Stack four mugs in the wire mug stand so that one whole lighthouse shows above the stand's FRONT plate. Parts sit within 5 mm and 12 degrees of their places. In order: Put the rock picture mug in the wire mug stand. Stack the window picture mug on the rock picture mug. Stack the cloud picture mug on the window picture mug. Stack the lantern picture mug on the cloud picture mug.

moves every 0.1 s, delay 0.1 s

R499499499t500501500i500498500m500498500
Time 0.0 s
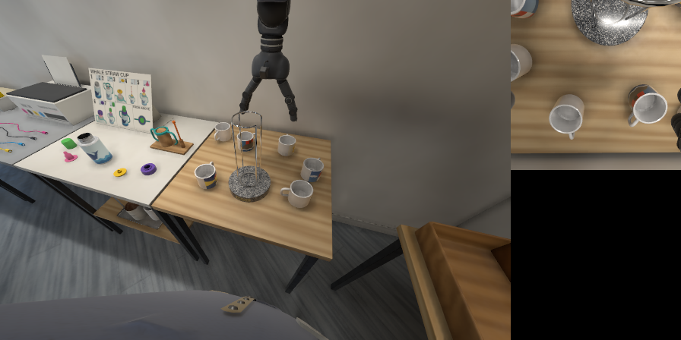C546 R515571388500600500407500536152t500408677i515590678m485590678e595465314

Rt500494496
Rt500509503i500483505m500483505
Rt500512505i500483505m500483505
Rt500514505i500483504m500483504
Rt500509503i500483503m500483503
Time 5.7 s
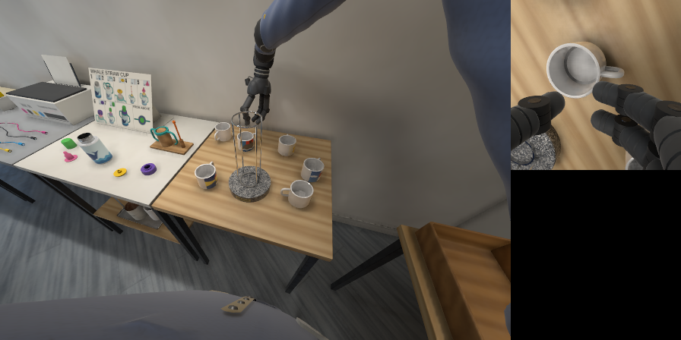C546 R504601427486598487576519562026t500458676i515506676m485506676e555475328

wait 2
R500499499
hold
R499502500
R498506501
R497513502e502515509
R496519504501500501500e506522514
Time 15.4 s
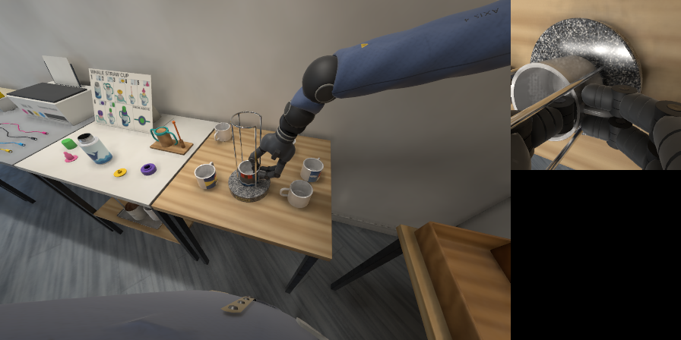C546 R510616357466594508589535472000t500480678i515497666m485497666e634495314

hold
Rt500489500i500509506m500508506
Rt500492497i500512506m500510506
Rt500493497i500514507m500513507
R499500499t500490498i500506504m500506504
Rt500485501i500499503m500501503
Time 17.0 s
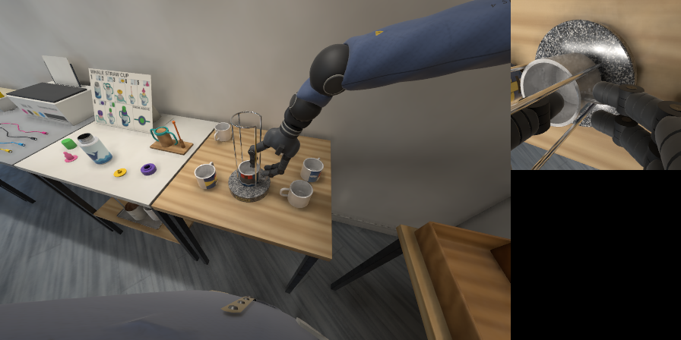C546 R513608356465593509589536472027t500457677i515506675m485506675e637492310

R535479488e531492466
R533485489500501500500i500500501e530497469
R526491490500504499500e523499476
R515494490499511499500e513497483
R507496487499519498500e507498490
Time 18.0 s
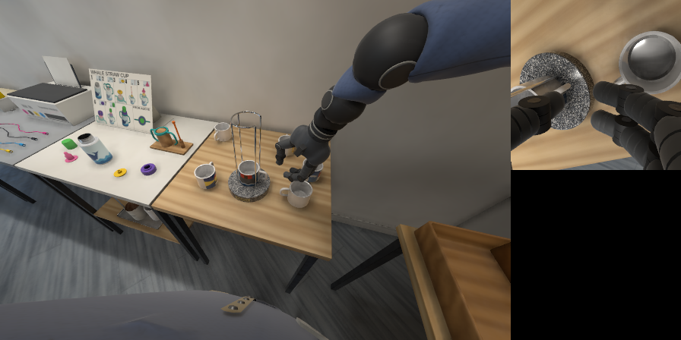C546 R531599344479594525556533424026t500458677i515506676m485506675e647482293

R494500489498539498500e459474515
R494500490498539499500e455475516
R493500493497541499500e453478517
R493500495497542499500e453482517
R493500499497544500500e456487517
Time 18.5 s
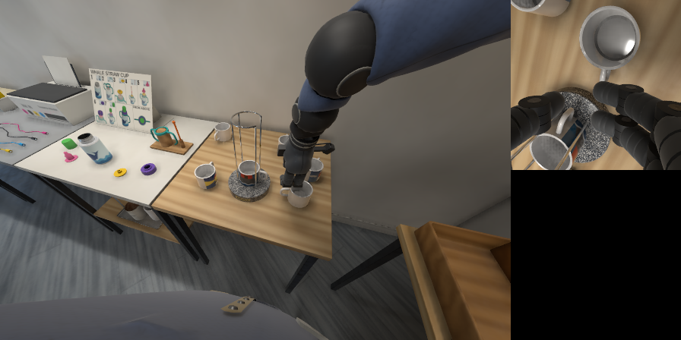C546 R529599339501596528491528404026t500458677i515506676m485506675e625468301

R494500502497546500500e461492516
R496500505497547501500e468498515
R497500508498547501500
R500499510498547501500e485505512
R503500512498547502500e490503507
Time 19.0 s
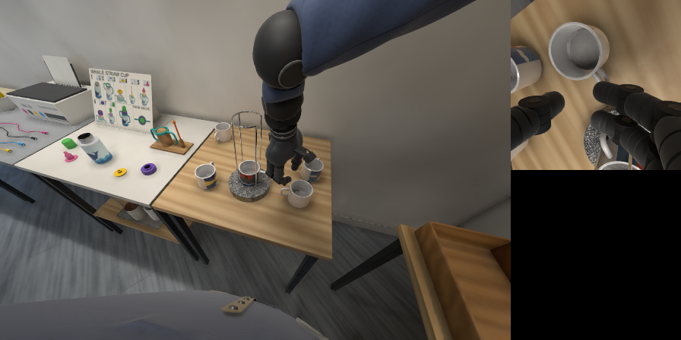C546 R528600341518597514421523443026t500458677i515506676m485506675e606464309

R505499512499543502500e499505505
R507499511500537502500e503505503
R506500509500529501500e500496497
R505499506500520501500e498494495
R501498503500511500500e501498498
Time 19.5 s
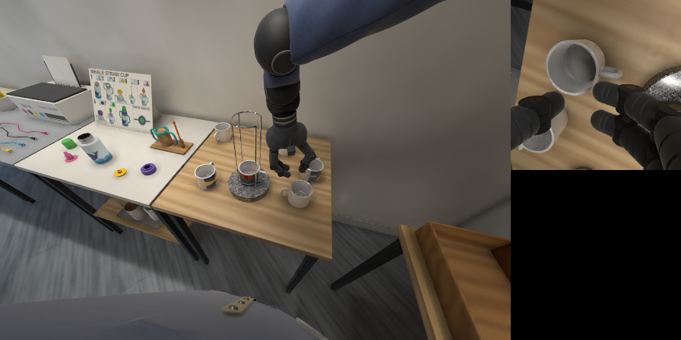C546 R531600346519598499402519505026t500458677i515506676m485506675e604465311

hold
hold
R499504498
R499510495
R499518493
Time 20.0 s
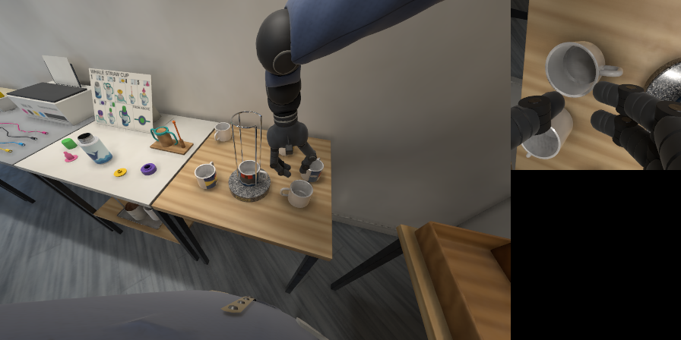C546 R532601347519598498403519511026t500458677i515506676m485506675e604464310

R498523491
R498529492500499501500e500517514
R498531494
R499530496
R500527498
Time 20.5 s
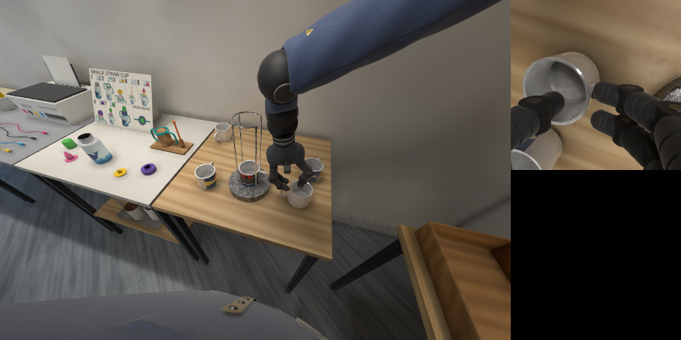C546 R532616343519598498402519510026t500458677i515506676m485506675e604472317

R501520499
R502513499
R501506499
hold
hold
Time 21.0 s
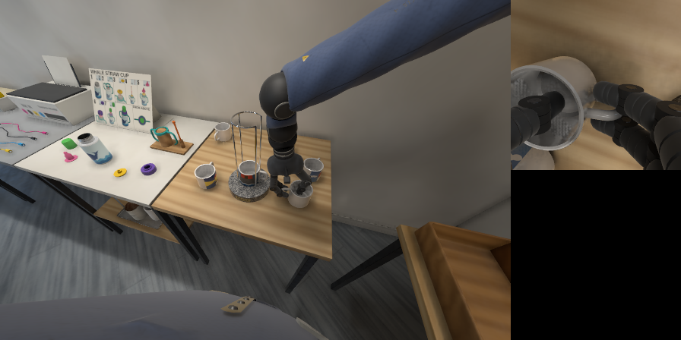C546 R533625343518598498402519510026t500458677i515506676m485506675e604479322

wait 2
Rt500512501i500493495m500492495
Rt500515499
Rt500516499i500493495m500493495
Rt500516498i500495495m500495495
Rt500515498i500496496m500495495
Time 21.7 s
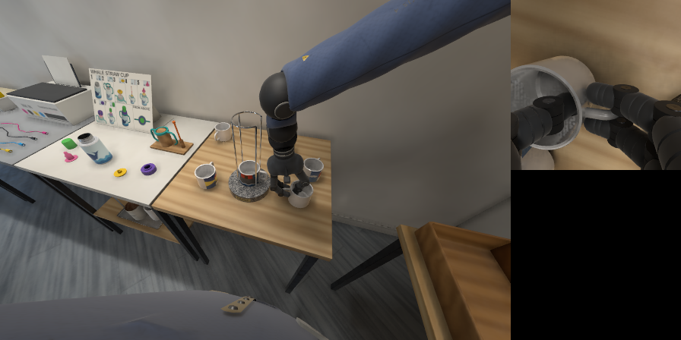C546 R533625343518598498402518510003t500474676i515499670m485499670e604479322

Rt500515498m500494495
Rt500516496i500496497m500493494
Rt500517495i500493495m500491493
Rt500517494i500490493m500489492
Ri500487492m500487492
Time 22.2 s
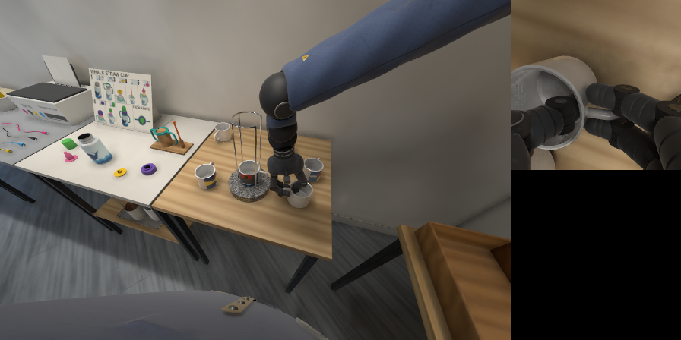C546 R533624343519598498402519510000t500482677i515500669m485500668e604479322

hold
Rm500488492
R499498499
R499492499
R499483499500498499500e500488491
R498475496501492499500e499480486
R498469493500485500500e501475481
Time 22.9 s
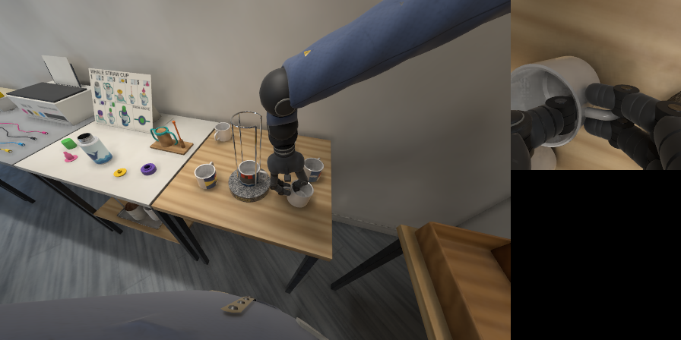C546 R533621343519598498402519509000t500482677i515499669m485499668e604477320

R498462489500476500500
R498456487500469499500
R499448485500462499500e511463459
R500443485500457499500e517462451
R501440487500455499500e524466447
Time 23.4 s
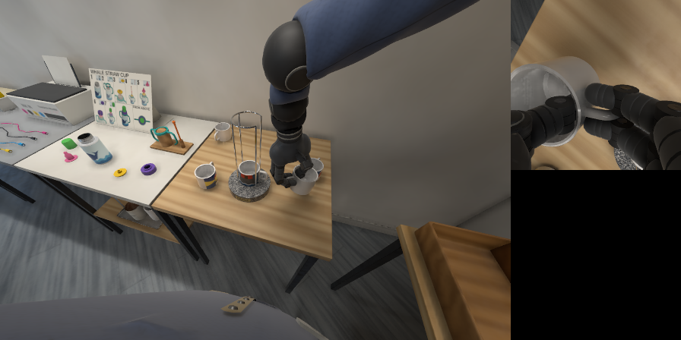C546 R532600337517598508409519463000t500481677i515499669m485499668e607460304

R502441489500455499500e528472446
R501442493500455499500e531479448
R500444496500455499500e531486452
R499446501500457499500e528491457
R497448505500458499500e525495463
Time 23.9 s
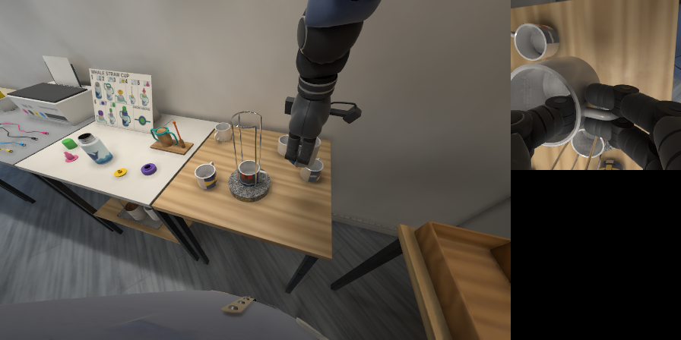C546 R533570333506598519466521408000t500481677i515499669m485499668e621445276

R492450509500457500500e519497471
R488453513500456500500e511497480
R482458519500456500500e502497492
R475467525501457500500e492498505
R469480529501458500500e484499517
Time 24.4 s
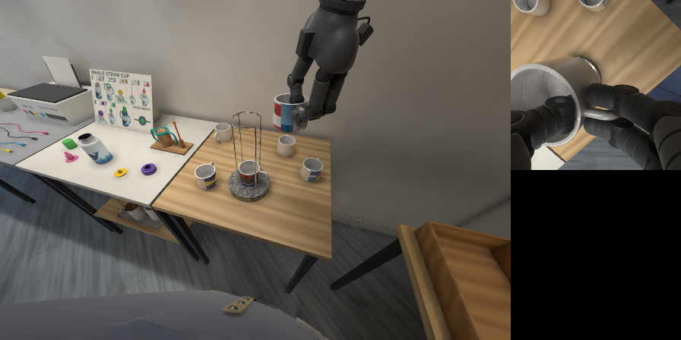C546 R528545339491598518543520412000t500481677i515499669m485499668e628442263

R465492531501460500500e478501526
R467501529501465501500e478503528
R472506525501471501500e480504526
R479507518501478501500e485504521
R485505511501485501500e490504515
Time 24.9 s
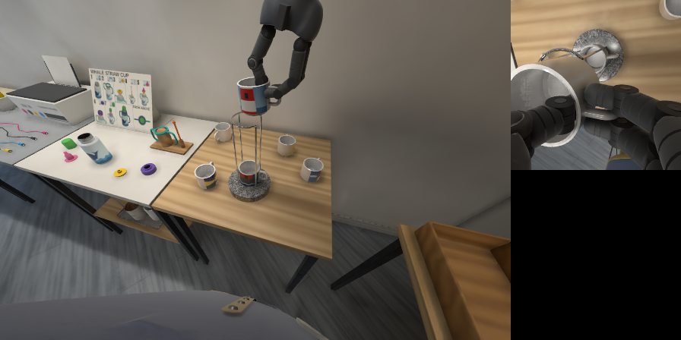C546 R513541354482598508589520459000t500481677i515499669m485499668e615442275

R491502506501492501500e496503508
hold
hold
R499499499
R498505500500500498500
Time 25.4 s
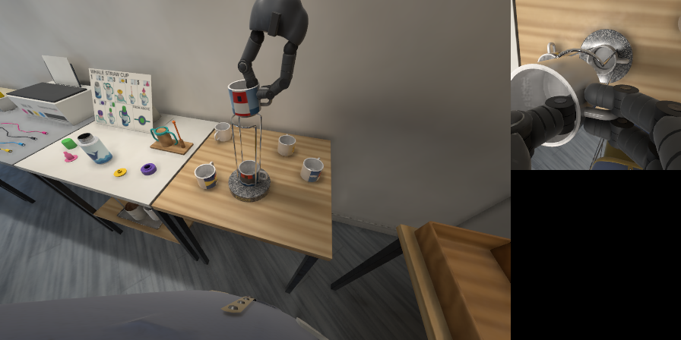C546 R509543358480598506594521472000t500481677i515499669m485499668e612442279

R498510501500500496500
R497511501500500496500
R498507500
R498505499
R498505499
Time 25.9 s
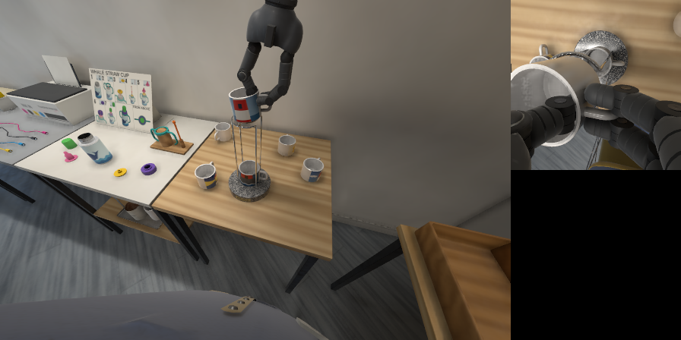C546 R508548358485599506595516472000t500481677i515499669m485499668e608442281

R498506499501500502500
R499507499501500504500
R502509498502500507500
R503512498502500509500
R503517498502500508500
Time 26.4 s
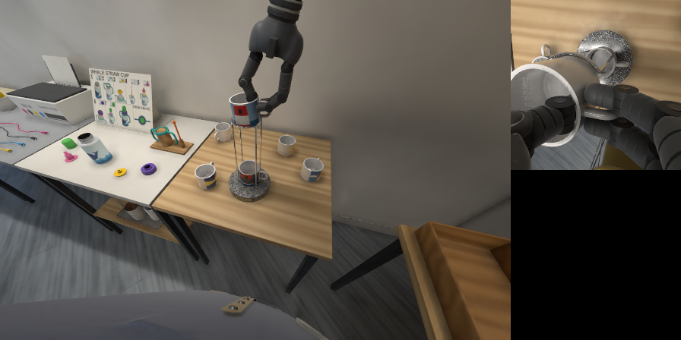C546 R509552358479598507594522472000t500481677i515499669m485499668e614446283

R502520499502500505500
R499525499501500503500e512514509
R499529499
R499536499
R499540499
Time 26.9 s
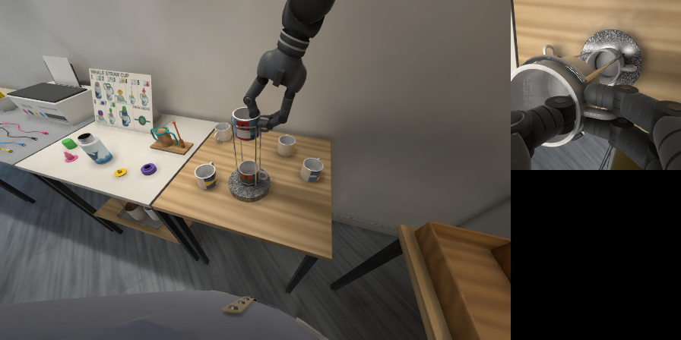C546 R509565358471595509591530473000t500481678i515499668m485499668e623455288

R500543499e502520521
R499543499e500519520
R498542499
R499541499
R500531499
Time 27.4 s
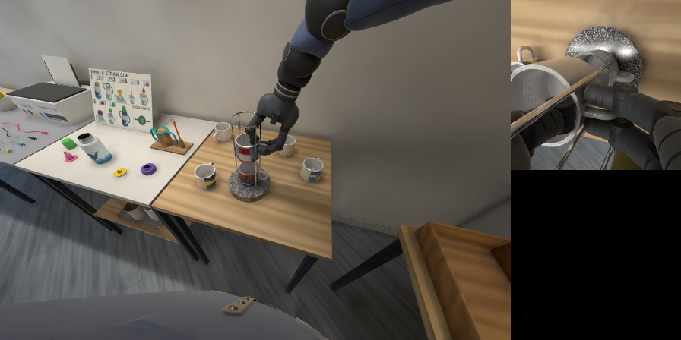C546 R509588358471595509591530473000t500481678i515499668m485499668e623465299

R499520499
R499511499
R499507499
R499504499
R499502499
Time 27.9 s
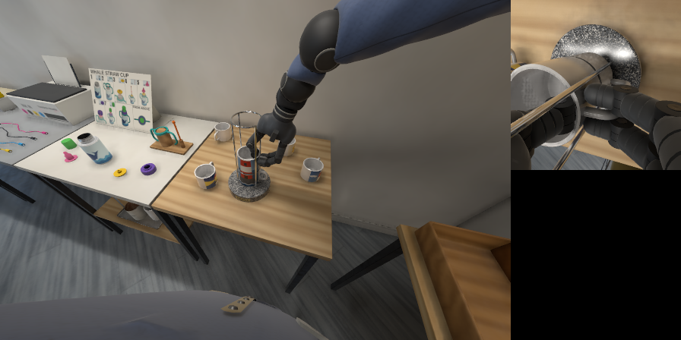C546 R510600358471595509591530473000t500481678i515499668m485499668e623471305

R498500500
hold
hold
hold
Rt500489499i500507505m500507505
Rt500492498i500509506m500509506
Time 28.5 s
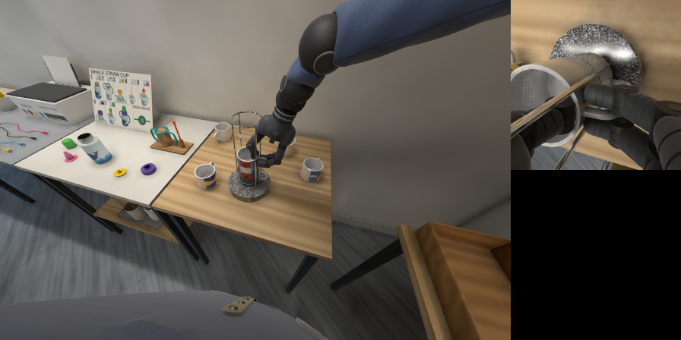C546 R509600358471595509591530473000t500481678i515499668m485499668e623472306

Rt500493497i500511506m500511506
R499500499t500488499i500507504m500506504
Rt500484501i500501502m500500502
Rt500486501i500498500
Rt500492501m500497500
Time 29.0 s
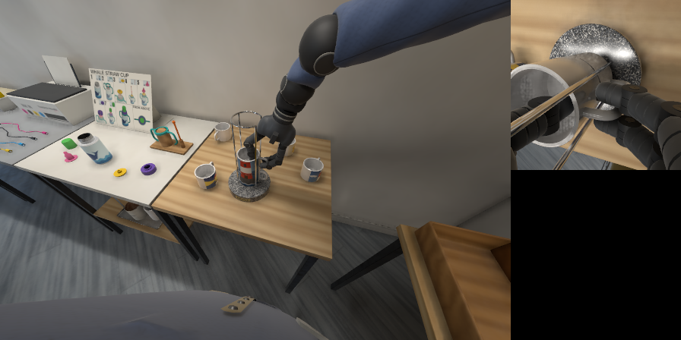C546 R509601358471595509591530473021t500465676i515509675m485509675e623472306

hold
Ri500498500
Ri500499500
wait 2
R501491499e501494494
R504483498
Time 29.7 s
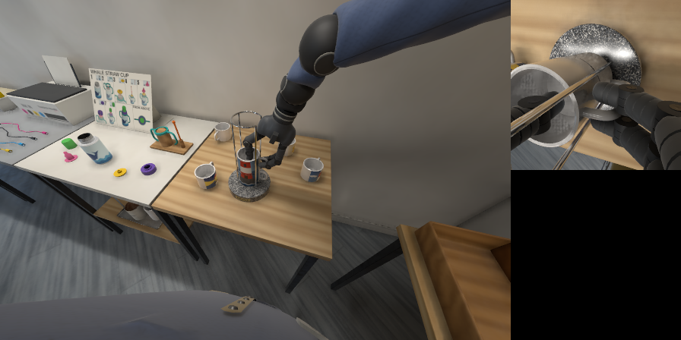C546 R509601358471595509591530473026t500457677i515506675m485506675e623472306

R509475496
R516472494
R527474492
R536479489e529493467
R536485489500499499500t500501500e527495469
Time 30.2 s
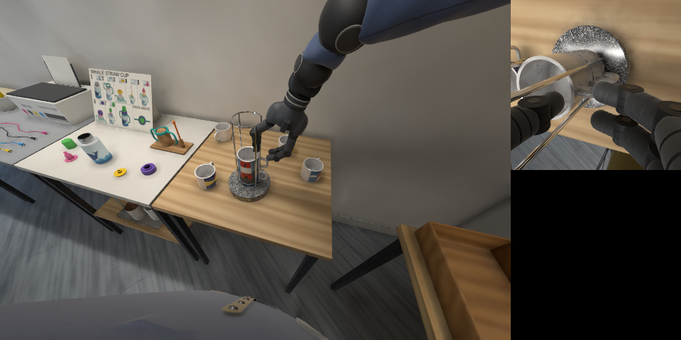C546 R517589355471595510591531473026t500457677i515506675m485506675e631466295

R532489493500497499500e523499475
R529497502499490498500e516503485
R530503511499483498500e509504494
R534509521499476497500
R539513527500471496500e492499508
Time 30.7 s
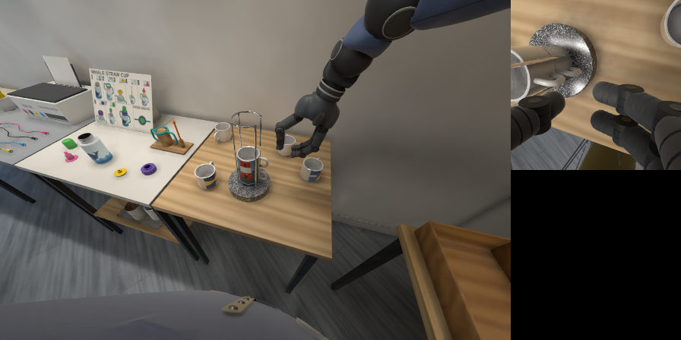C546 R535585355471596505595529486025t500458677i515506675m485506675e641465283

R541516530500468496500e480491511
R541515531501466496500e473489514
R540514531502465496500e470490518
R539515530502465496500
R534514526502469496500
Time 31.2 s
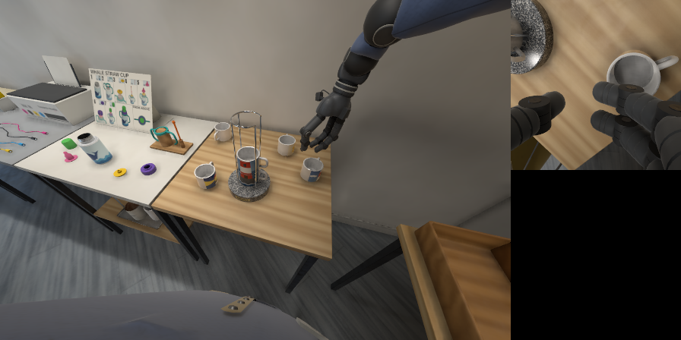C546 R558594370478597490588524542025t500458677i515506675m485506675e631462289

R527512520502474496500
R519508514502481497500
R512505509502487498500
R506502505501493499500
hold
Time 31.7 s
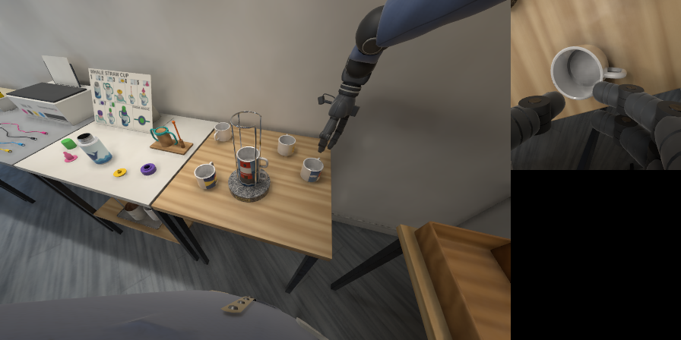C546 R572600379487598485563519575025t500458677i515506675m485506675e619459296

hold
hold
hold
R497504500
R496510501
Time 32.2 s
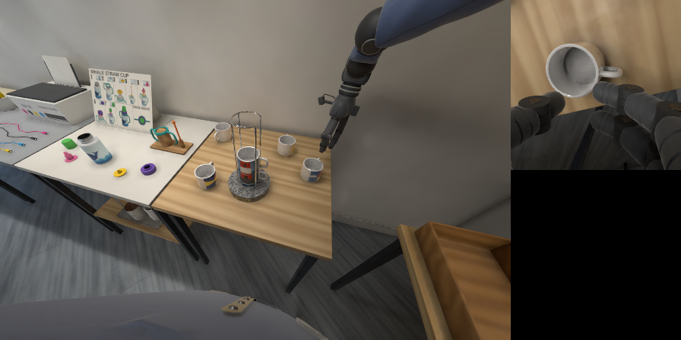C546 R573600380488598485562519576025t500458677i515506675m485506675e618459297

R494518503
R493523503
R493529503
R495532502501499500500
R497530500
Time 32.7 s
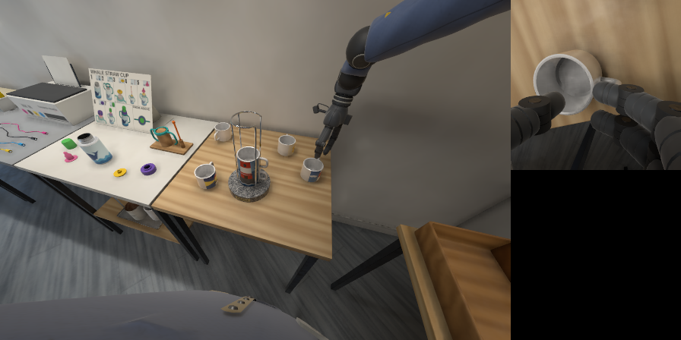C546 R570611382488598485562519576025t500458677i515506675m485506675e618465303

R498526499
R497519498
R497513497m500500501
R498505498
R499501499
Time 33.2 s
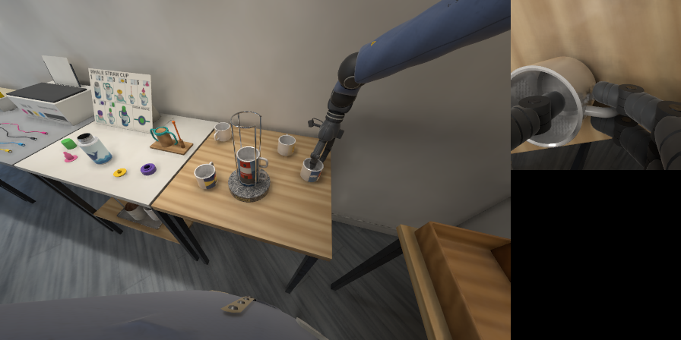C546 R569624381488598485561519577025t500458677i515506675m485506675e619473309

R499499499
hold
Rt500512500i500492495m500493495
Rt500513501
Rt500515499i500493495
Rt500516498i500495496m500495496
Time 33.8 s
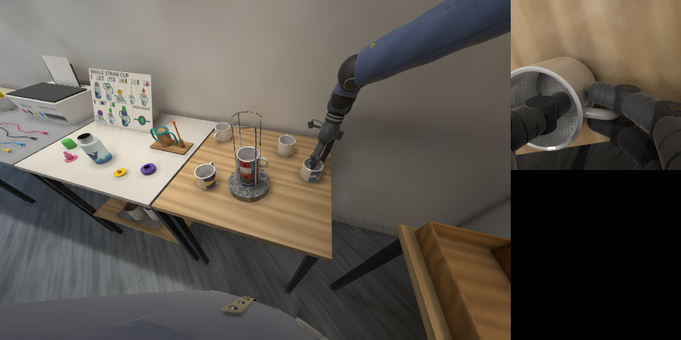C546 R569624381488598486561519577011t500467677i515501671m485501672e620473309

Rt500516497i500495495m500496495
Rt500515497i500495495m500496496
Rt500516496i500494494m500495495
Rt500516496i500492494m500492494
Rt500516495i500488492m500489492
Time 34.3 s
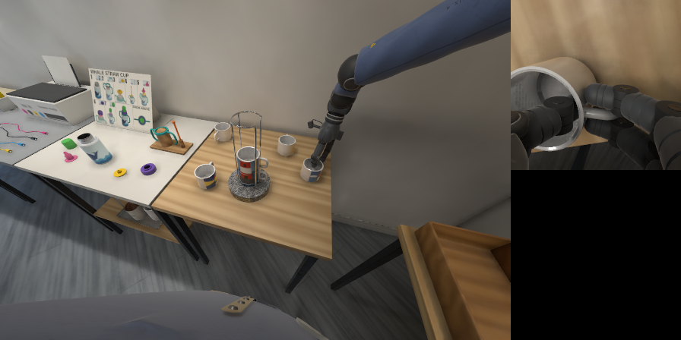C546 R569624381488598486561519577000t500482676i515499668m485500669e620473309

Rt500516495i500488493m500487492
hold
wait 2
R499491500
R499481499500501499500e496490494
R499467498500505499500e499483486
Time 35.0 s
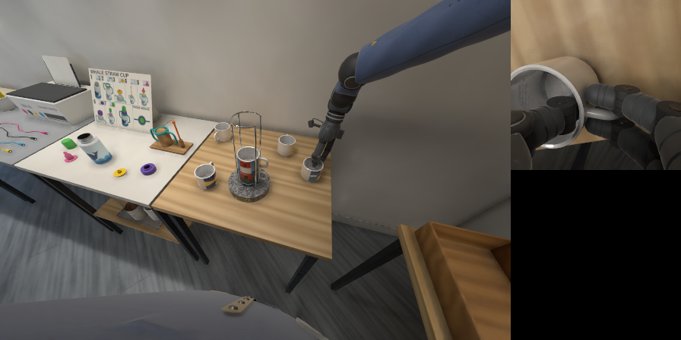C546 R569622381488598486561519577000t500482677i515500669m485500669e619472308

R498455496500510500500e505481479
R497445494500514500500
R494438493500517500500
R489436492499519500500
R485437491499519500500
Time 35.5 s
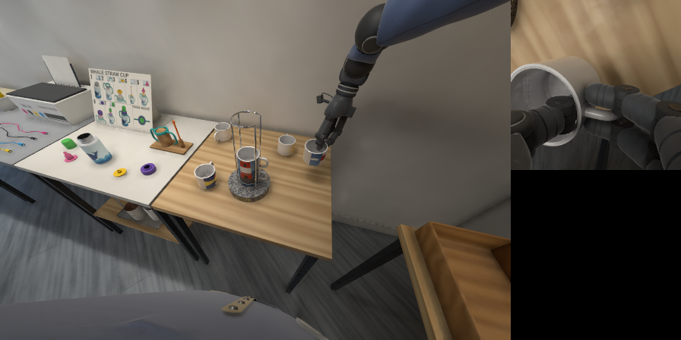C546 R568596379486598490577517561000t500482678i515500669m485500669e622461295

R481439491499518499500
R477440490499518499500
R473442489499518500500e497482478
R470444487500519500500e496483480
R465446486500519500500e494485483
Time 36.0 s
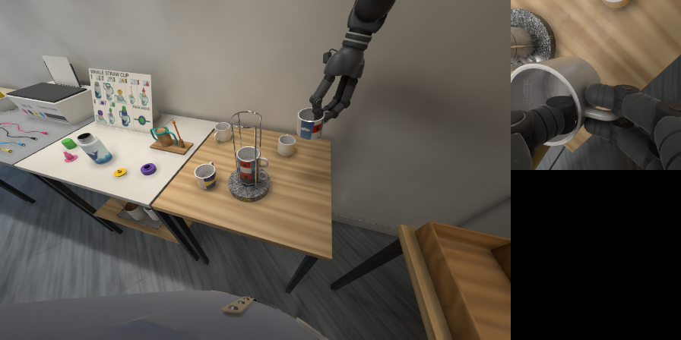C546 R557565374484599495594517531000t500482678i515500669m485500669e623449281

R460450486499518500500e491488488
R454456485499518500500e488490493
R449462484500518500500e487491497
R443474481500518500500e487495504
R441486480499518500500e486499511
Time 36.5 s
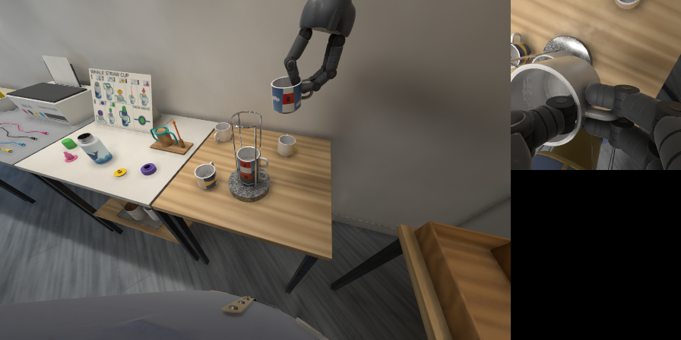C546 R534541366484599501599516498000t500482678i515500669m485500669e617442274

R445498482499516501500e487503516
R452505485500514501500e489505517
R466508488500510501500e493506515
R478506491500507501500e497505511
R489503495e500504506
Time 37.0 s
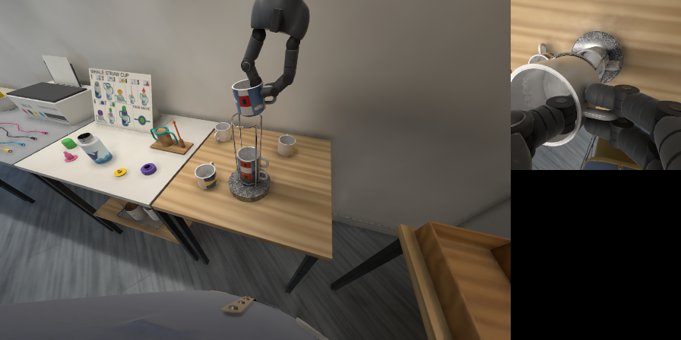C546 R510542358485599505595515473000t500482678i515500669m485500669e609441280

R495500498
hold
hold
R499505500500500501500
R499511500
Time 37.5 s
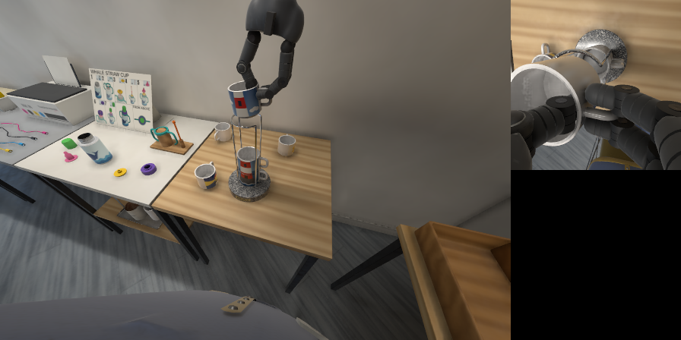C546 R508543358485599505594516471000t500482678i515500669m485500669e608442282

R499511499
R499507499
R498505499
R497505500500500501500
R498506500501500503500
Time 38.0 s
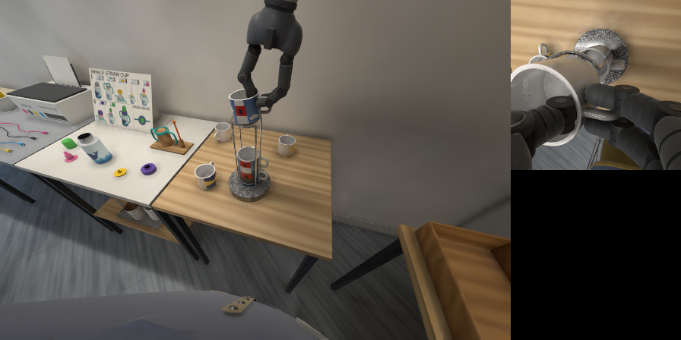C546 R508549358484599505594517471000t500482678i515500669m485500669e610444284

R500507499501500504500
R503509498502500506500
R503512498503500508500
R503517498502500508500
R501520499501500506500e522519507
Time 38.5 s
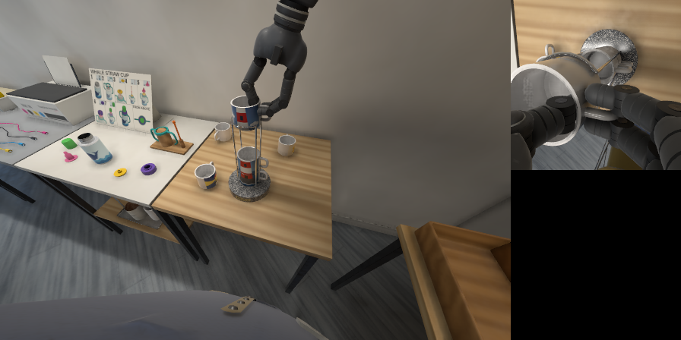C546 R509555358474596508592527472000t500482678i515500668m485500669e620451286

R500527499501500503500
R498533499
R499542499
R499545500e503521521
R499535499e502516515
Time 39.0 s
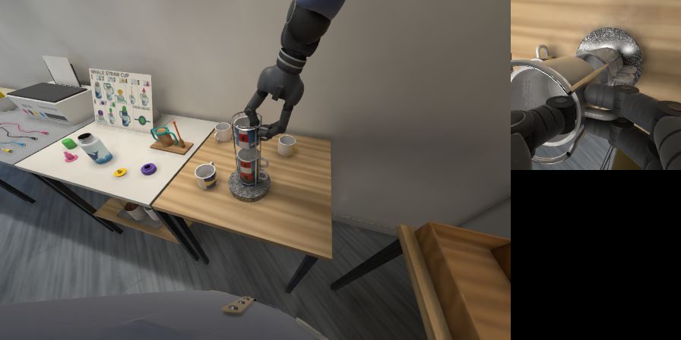C546 R509573358471595508591530472000t500482678i515499668m485499669e626461293

R499520499
R499511498
R499507499
R499505500
R499502500
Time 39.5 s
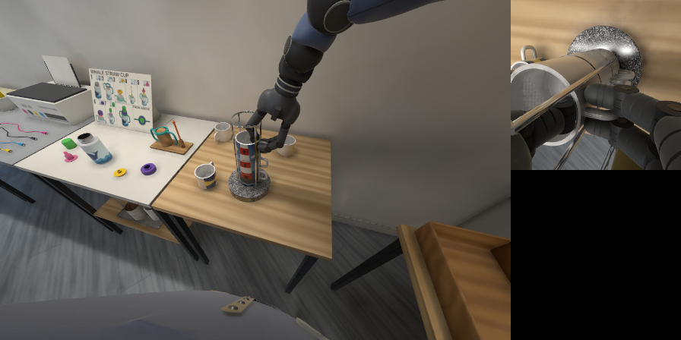C546 R509583358471595508591530472000t500482678i515499668m485499669e626466299

hold
hold
Rt500495499i500506505m500506505
Rt500490498i500508505m500508505
Rt500493497i500510506m500510506
R498500500t500490499i500507505m500508505
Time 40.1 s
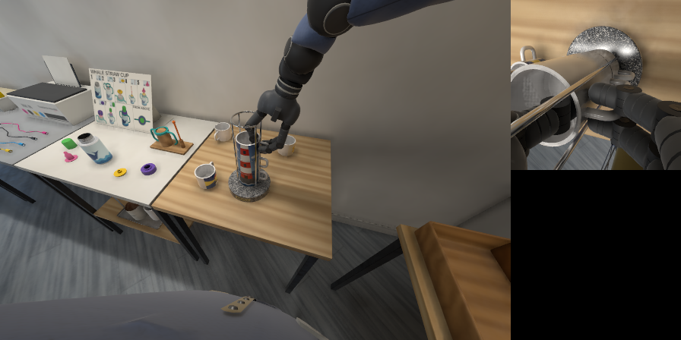C546 R509584358471595509591531472006t500476676i515504672m485505673e626466299

Rt500485500i500501502m500502502
Rt500484501m500498500
R499499499t500490501i500497500
Ri500498500
hold
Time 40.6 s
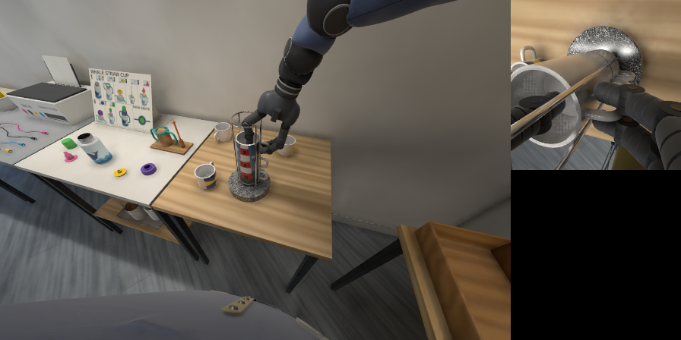C546 R509584358471595509591531472026t500458677i515507675m485507675e626467299

Rm500499500
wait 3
Re506511506
Re510518510
Re511521511
Re509519509
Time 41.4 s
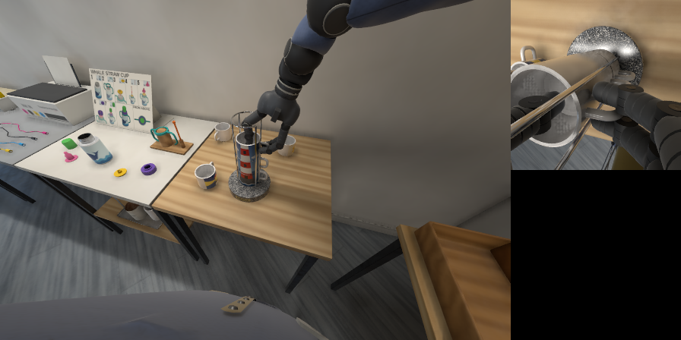C546 R509584358471595509591531472026t500458677i515506675m485506675e628470301

R500493498
R501484498
R502470498
R502458498
R501450498
